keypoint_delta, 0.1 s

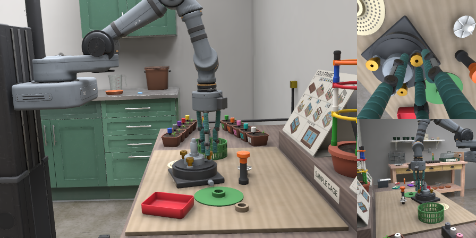R 89 330 1223, 0 100 0, 95 0 30, 30. Base. Camera 439, -1 18 98, 100 4 0

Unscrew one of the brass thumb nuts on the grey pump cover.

R500500500499499523502499476 B500500500
